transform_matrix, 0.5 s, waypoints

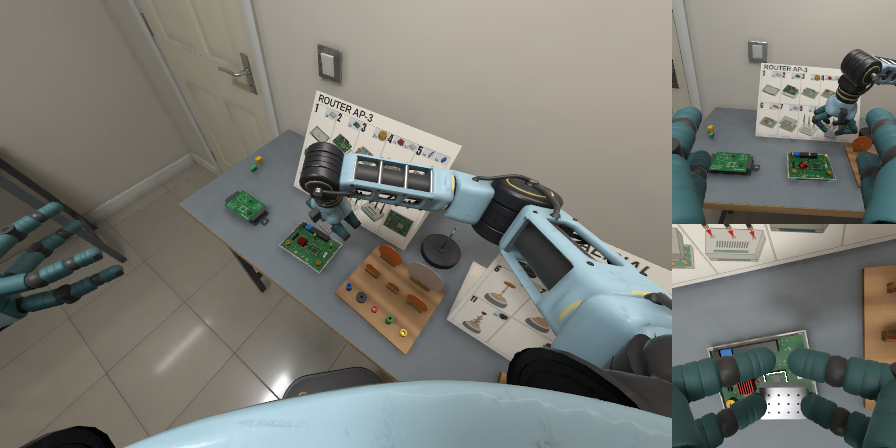R 476 -59 971, 23 -13 -97, -81 -57 -12, 6, tips 19 -12 107, 19 10 105, -19 19 109, -19 -20 109. L 340 303 1181, 71 -70 -7, -70 -71 7, 112, tips 19 66 131, 19 -66 131, -19 -66 131, -19 66 131. Base. Camera 125 -9 1455, 57 -8 -81, -14 -99 0
right matrix: 0.539 -0.811 0.228 0.476 -0.809 -0.574 -0.127 -0.059 0.233 -0.116 -0.965 0.971; gripper: 0.006; thumb: 0.019 -0.012 0.107; index: 0.019 0.010 0.105; middle: -0.019 0.019 0.109; ring: -0.019 -0.020 0.109
left matrix: 0.100 -0.700 0.708 0.340 -0.002 -0.711 -0.703 0.303 0.995 0.069 -0.073 1.181; gripper: 0.112; thumb: 0.019 0.066 0.131; index: 0.019 -0.066 0.131; middle: -0.019 -0.066 0.131; ring: -0.019 0.066 0.131
base: 0.000 0.000 0.000

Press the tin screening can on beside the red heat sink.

right matrix: 0.702 -0.698 0.139 0.476 -0.686 -0.716 -0.130 -0.017 0.190 -0.004 -0.982 0.880; thumb: 0.019 -0.013 0.107; index: 0.019 0.010 0.106; middle: -0.019 0.011 0.106; ring: -0.019 -0.012 0.105
left matrix: 0.099 -0.701 0.707 0.339 -0.003 -0.710 -0.704 0.303 0.995 0.068 -0.072 1.180
